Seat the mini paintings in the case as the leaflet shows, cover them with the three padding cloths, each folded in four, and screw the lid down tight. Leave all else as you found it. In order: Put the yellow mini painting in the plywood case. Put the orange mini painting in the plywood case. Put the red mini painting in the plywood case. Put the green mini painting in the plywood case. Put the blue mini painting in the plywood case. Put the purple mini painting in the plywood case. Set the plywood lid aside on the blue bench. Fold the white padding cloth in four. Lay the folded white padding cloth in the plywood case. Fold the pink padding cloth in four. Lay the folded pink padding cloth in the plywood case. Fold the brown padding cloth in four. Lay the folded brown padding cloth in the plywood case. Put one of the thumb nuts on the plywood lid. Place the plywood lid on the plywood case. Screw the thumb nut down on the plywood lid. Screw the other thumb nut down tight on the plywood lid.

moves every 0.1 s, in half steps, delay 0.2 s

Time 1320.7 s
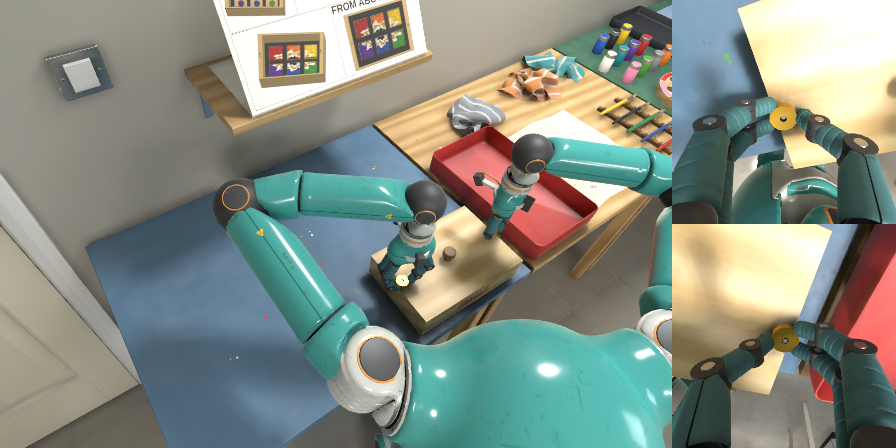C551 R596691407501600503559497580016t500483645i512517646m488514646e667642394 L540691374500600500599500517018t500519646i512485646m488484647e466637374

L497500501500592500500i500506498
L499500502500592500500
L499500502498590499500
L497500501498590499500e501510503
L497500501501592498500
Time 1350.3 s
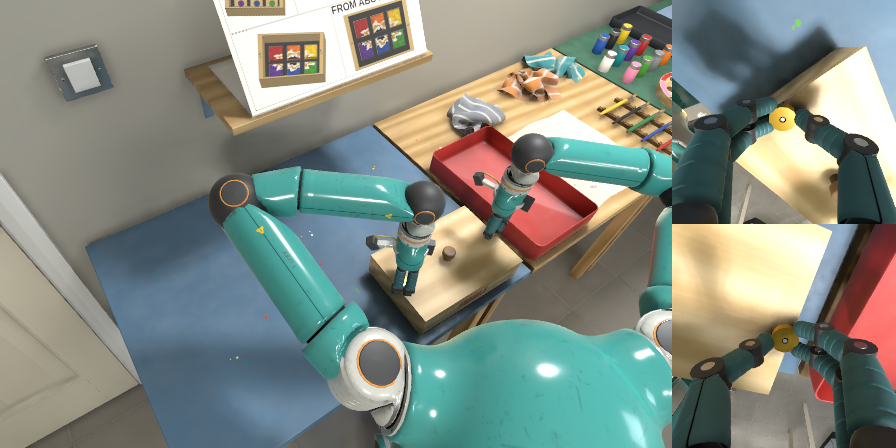C551 R596691407501600503560497580016t500483645i512517646m488514646e667642394 L539691374499600500514500599016t500518645i512485646m488484646e465632371

L502500501500536500500
L502500501500536500500e499502502
L500498500500538500500
L500498500500538500500t500479490i500516493
L500500500500536500500t500484494i500512495m500512495
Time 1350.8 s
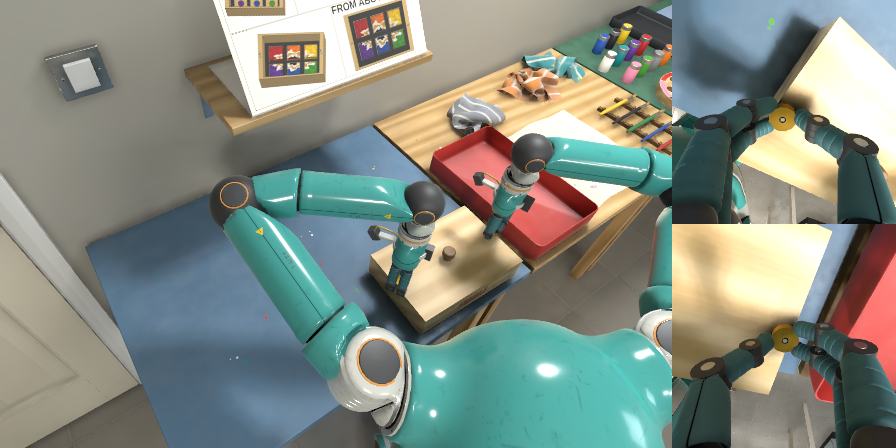C551 R596691407501600503560497580016t500483645i512517646m488514646e667642394 L539691374500600500547500588016t500518645i512485646m488484646e465634372

L502500501498536499500
L500498500498536499500
L500500500500536500500e500500500
L500500500500536500500
L500498500500536500500
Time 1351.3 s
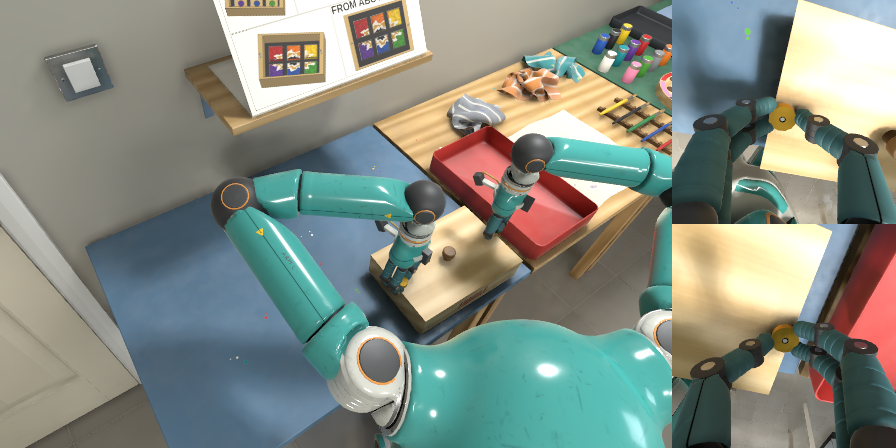C551 R596691407501600503560497580016t500483645i512517646m488514646e667642394 L540691374500600500575501566017t500518645i512485646m488483646e465636373

L500500500500536500500
L500500500500536500500
L500500500500536500500
L500500500500536500500
L500500500498536499500
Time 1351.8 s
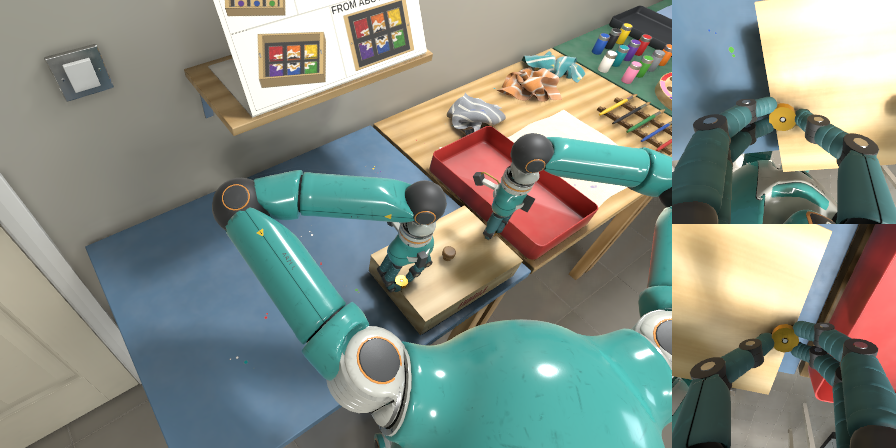C551 R596691407501600503560497580016t500483645i512517646m488514646e667642394 L540691374499600500593501537017t500518645i512485646m488484646e466637373

L500500500498536499500e498500499
L500500500500536500500
L500500500500536500500
L500500500500536500500
L500500500500536500500
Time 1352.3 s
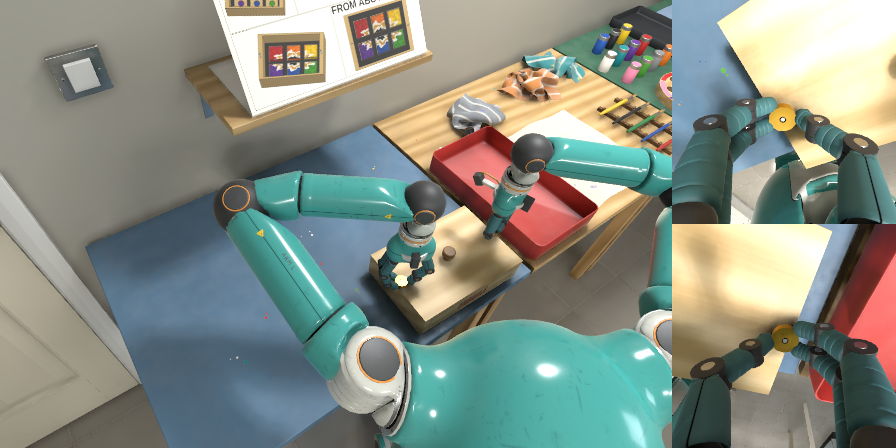C551 R596691407501600503560497580016t500483645i512517646m488514646e667642394 L540691374499600500600501503017t500518645i512485646m488484646e466638374

L500500500500536500500
L500498500500536500500
L500498500500538500500
L500500500501538498500
L500500500499536497500e497500497
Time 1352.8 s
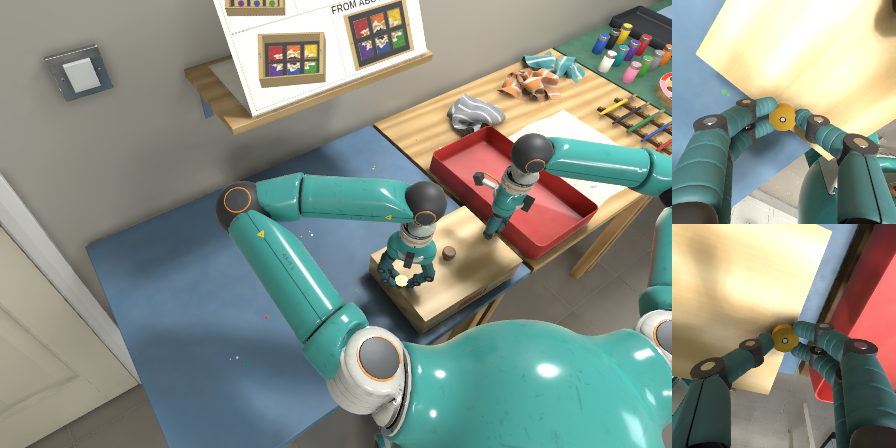C551 R596691407501600503560497580016t500483645i512517646m488514646e667642394 L540691374499600500595501468017t500518645i512485646m488484646e466640375

L499500502498534499500
L499500502500536500500
L498500499500536500500
L498500499500536500500
L500500500500536500500t500482492m500513495
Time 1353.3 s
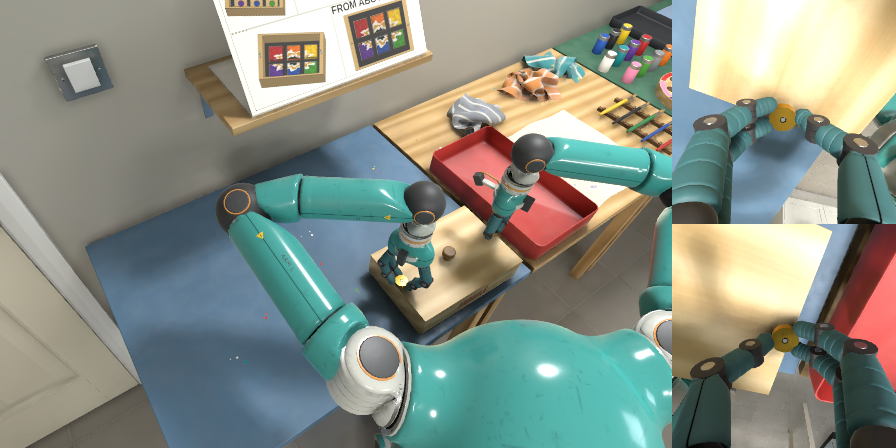C551 R596691407501600503560497580016t500483645i512517646m488514646e667642394 L540691374500600500578500437017t500518645i512485646m488484646e466642375

L500500500500536500500t500480491i500514494m500515494
L499498502500536500500
L499498502500536500500
Rt500521491m500483493 L500500500500536500500t500479491i500515494m500516494
L498500499500536500500t500483493i500511496m500513495e500502500
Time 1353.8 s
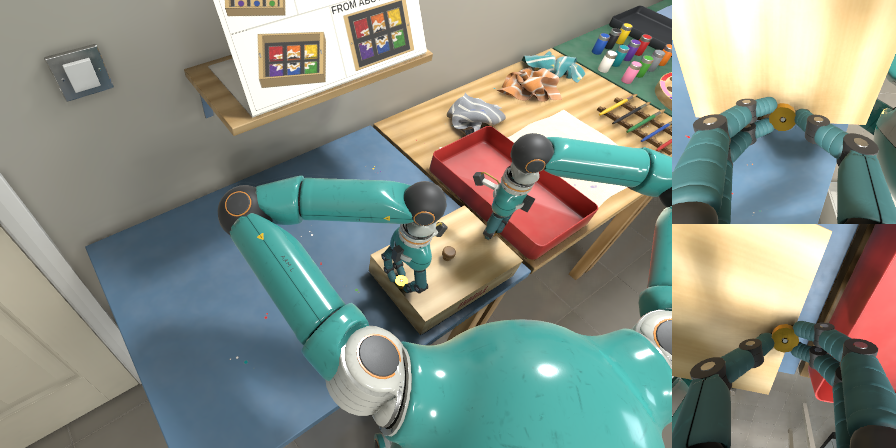C551 R596691407501600503560497580016t500483645i512517646m488514646e667642394 L540691374500600500551500414017t500518645i512485646m488484646e466644376

L497498501500536500500t500484493
L499498502500536500500t500483493i500512496
L499500502500536500500t500480491i500515494m500515494
L499500502500536500500t500478490i500516493m500517493
L500500500500536500500t500477489i500517493m500518493
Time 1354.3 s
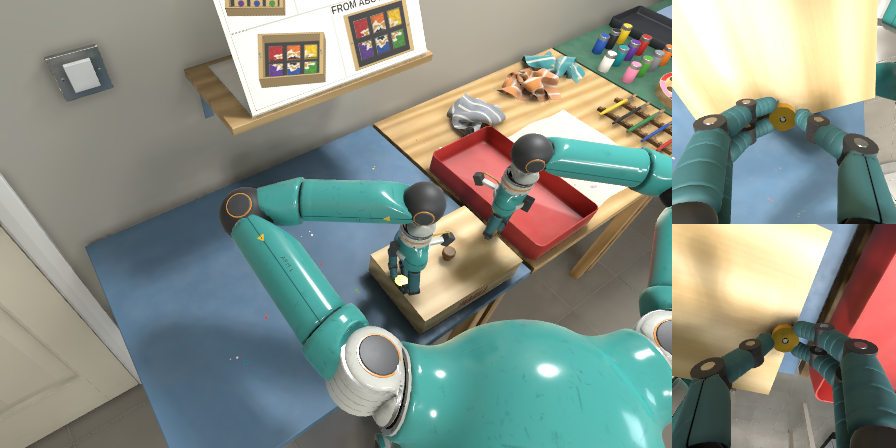C551 R596691407501600503560497580016t500483645i512517646m488514646e667642394 L540691374500600500519500402017t500518645i512485646m488484646e467646377

L499498502500536500500e499502502
L499498502500538500500t500478490i500515494m500517493
L499500502500536500500t500483493i500512496m500513495
L500500500498536499500t500481492i500513495m500515494
L500498500498536499500t500478490i500515494m500517493
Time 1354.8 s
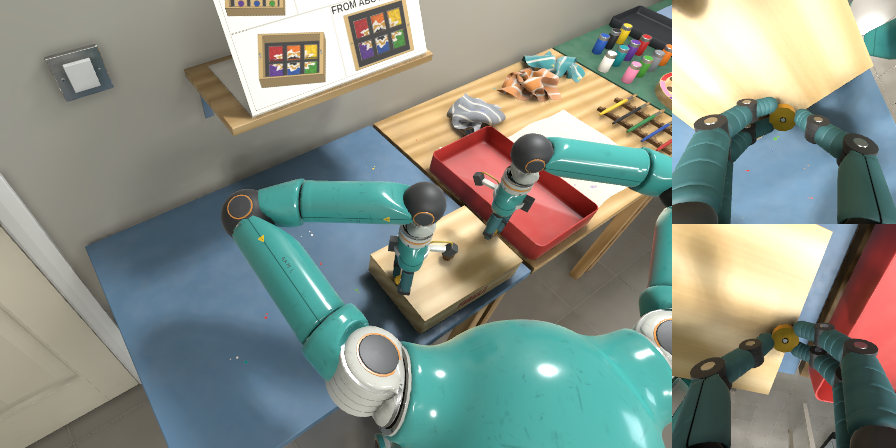C551 R596691407501600503560497580016t500483645i512517646m488514646e667642394 L540691374500600500484500401016t500518645i512486646m488484646e467648377

L499500502500536500500t500482492i500512495m500514494
L499500502500536500500t500484493i500511496m500513495e500500500
L500498500500536500500t500483493i500512496
L499500502500536500500
L499500502500538500500t500484493i500511495
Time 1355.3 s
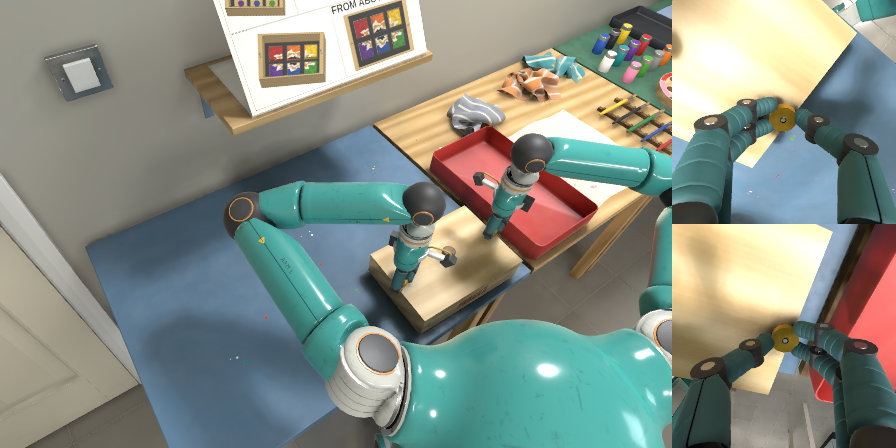C551 R596691407501600503560497580016t500483645i512517646m488514646e667642394 L540691374500600500451500413016t500518645i512486646m488484646e467650378

L500500500500538500500t500481492i500513495m500514494
L500500500500536500500t500479491i500515494m500516494
L501500503500536500500t500477489i500517493m500518492
L501500503500536500500
L501498503500536500500i500516493
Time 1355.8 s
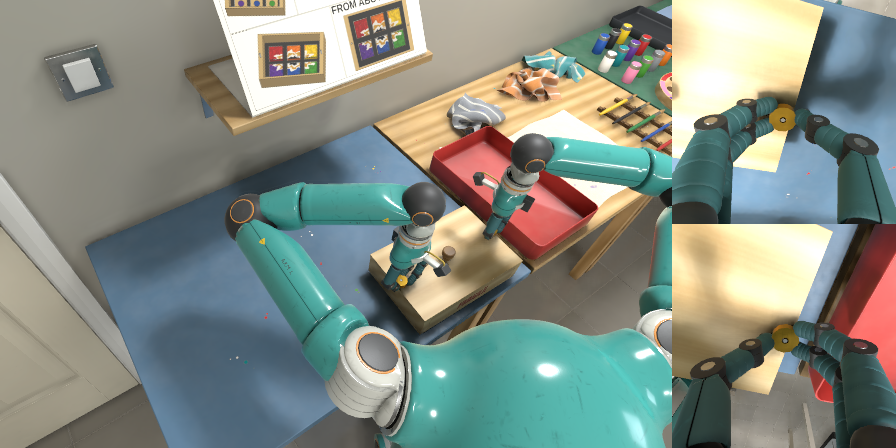C551 R596691407501600503560497580016t500483645i512517646m488514646e667642394 L540691374500600500424500435016t500518645i512485646m488484646e468652378

L501498503500524500500m500517493e500496500
hold
hold
L501500503500504500500
L501498503501510498500
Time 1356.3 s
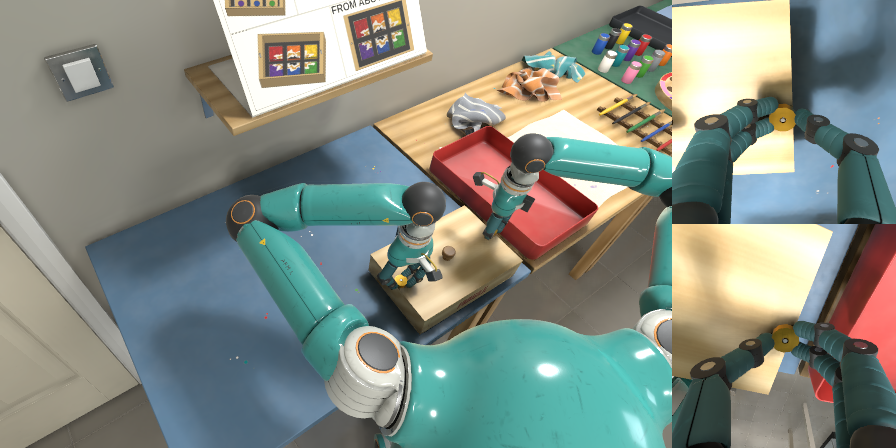C551 R596691407501600503560497580016t500483645i512517646m488514646e667641394 L539691374499600500410499456016t500518645i512486646m488484646e468653379

L501498503501512498500
L501500503500510500500
L501498503500510500500
L502498501500512500500
L502500501500512500500
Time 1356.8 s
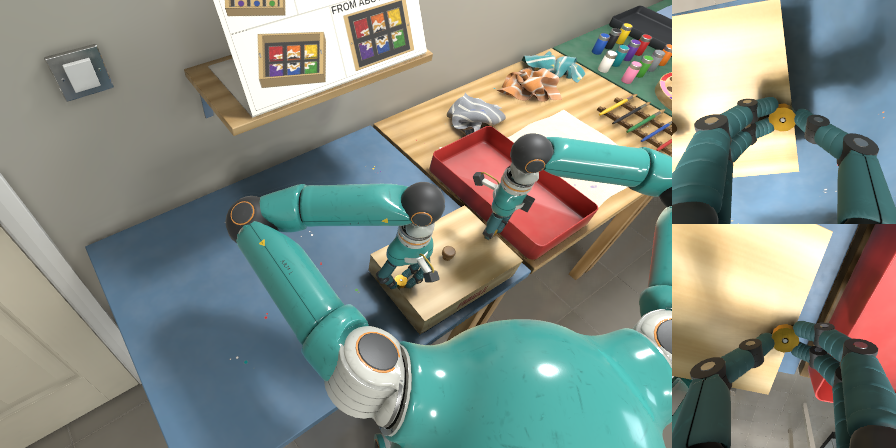C551 R596691407501600503560497580016t500483645i512517646m488514646e667641394 L539691374500600500407500463015t500518645i512486646m488484646e468653379

L502500501500512500500
L502498501500510500500
L502498501500510500500
L500500500500512500500
L500500500498512499500
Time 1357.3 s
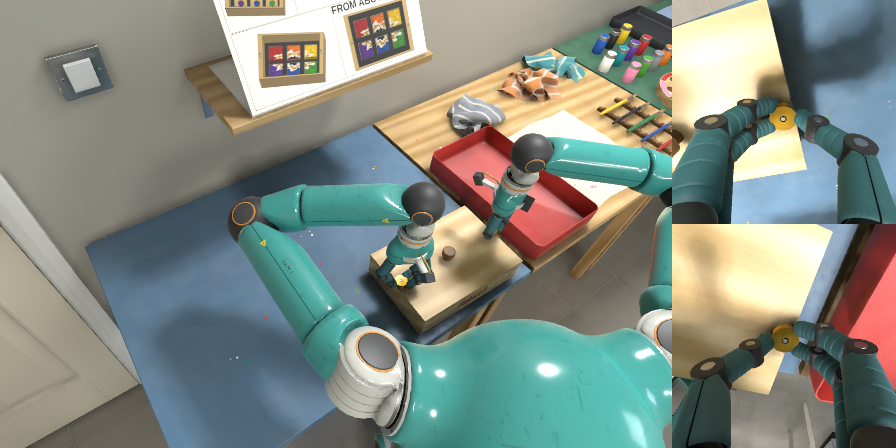C551 R596691407501600503560497580016t500483645i512517646m488514646e667641394 L539691374499600500404499473015t500518645i512486646m488486645e468654379

L503498499498512499500
L503498499500512500500
L500500500500512500500
L500500500500512500500
L500498500500512500500
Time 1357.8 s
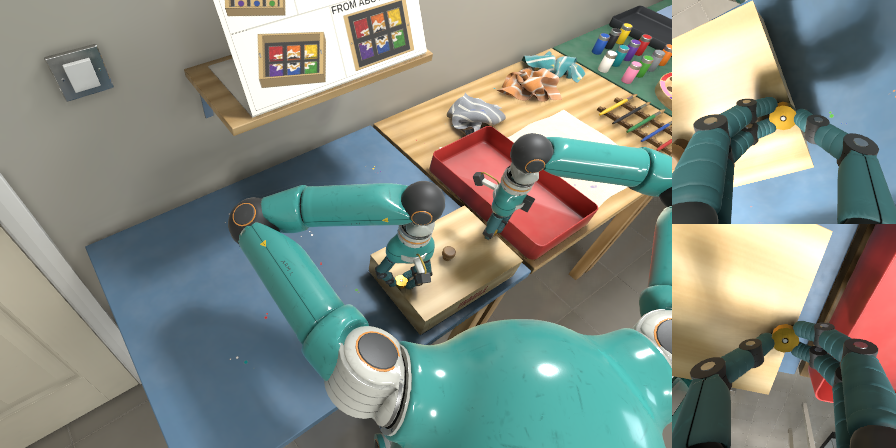C551 R596691407501600503560497580016t500483645i512517646m488514646e667641394 L539691374499600500401499484015t500518645i512486646m488486645e469655379

L501498498500512500500
L501500498500512500500
L500500500500512500500
hold
hold
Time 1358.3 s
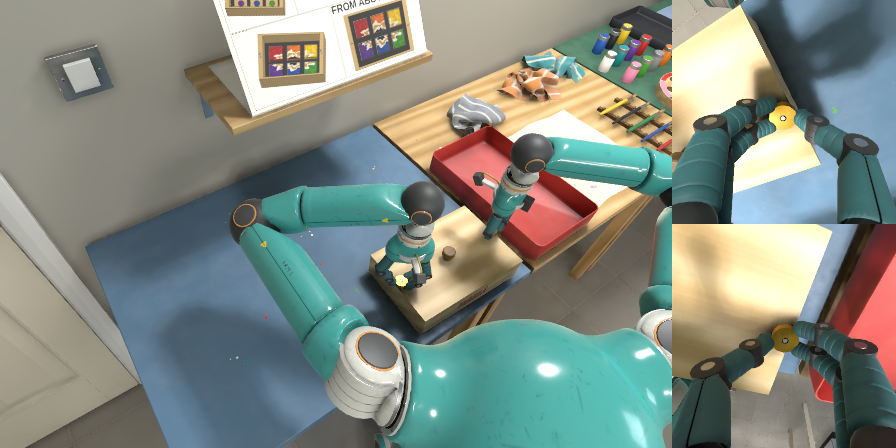C551 R596691407501600503560497580016t500483645i512517646m488514646e667641394 L539691374500600500400500495015t500517645i512485646m488486645e469656379

hold
L501498498
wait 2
Lt500488496i500509497m500507497
Lt500501500i500501500m500501500
Lt500502500i500499500m500499500
Lt500502500i500498500m500497500
Lt500503500i500496500m500496500
Lt500505500i500493500m500493500
Lt500505500m500492500
